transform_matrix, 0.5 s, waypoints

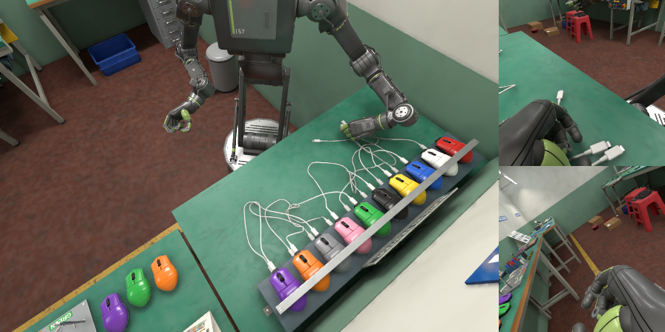R 409 -257 102, 92 16 -35, 17 -99 -1, 10, tips 18 29 106, 18 64 107, 6 43 74, -10 40 66, -22 39 60. L 233 411 22, -45 -21 -87, -43 90 0, 9, tips 18 -29 106, 17 -64 108, 6 -43 74, -10 -41 66, -22 -39 59. Base. Camera 914 151 855, -47 -12 -87, -16 99 -5
right matrix: 0.347 0.169 0.922 0.409 0.053 -0.986 0.160 -0.257 0.936 -0.007 -0.351 0.102; gripper: 0.010; thumb: 0.018 0.029 0.106; index: 0.018 0.064 0.107; middle: 0.006 0.043 0.074; ring: -0.010 0.040 0.066; little: -0.022 0.039 0.060
left matrix: -0.781 -0.431 -0.453 0.233 -0.374 0.902 -0.214 0.411 0.501 0.003 -0.866 0.022; gripper: 0.009; thumb: 0.018 -0.029 0.106; index: 0.017 -0.064 0.108; middle: 0.006 -0.043 0.074; ring: -0.010 -0.041 0.066; little: -0.022 -0.039 0.059
base: 0.000 0.000 0.000

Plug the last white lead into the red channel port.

right matrix: 0.346 0.169 0.923 0.409 0.052 -0.986 0.161 -0.257 0.937 -0.008 -0.350 0.102; ring: -0.010 0.041 0.066; little: -0.021 0.039 0.060
left matrix: -0.775 -0.429 -0.464 0.236 -0.372 0.903 -0.212 0.402 0.510 0.008 -0.860 0.012; thumb: 0.017 -0.030 0.107
